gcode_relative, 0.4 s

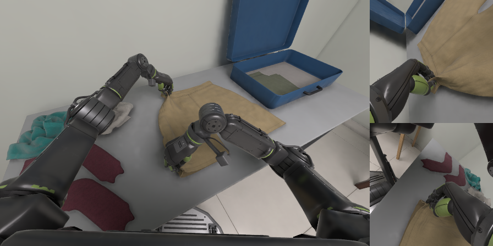R 285 26 818, 1 -2 -100, -38 93 -2, 0, tips 13 51 120, 23 55 125, 4 58 125, -12 52 121, -27 54 109. L 694 121 813, 11 7 -99, -48 88 1, 0, tips 18 -45 121, 21 -60 126, 4 -58 125, -12 -53 122, -28 -54 109. Base. Head 1 50. Camera 100 2 1276, 64 2 -77, 3 -100 0

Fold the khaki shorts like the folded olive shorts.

T1 G91 G1 X1.0 Y-0.6 Z4.3 A0.5 B0.1 C-0.5 S0.0
T2 G91 G1 X0.5 Y-0.8 Z0.9 A0.3 B-0.2 C0.0 S0.0
T2 M100 (thumb) 0.1 -0.7 -0.9
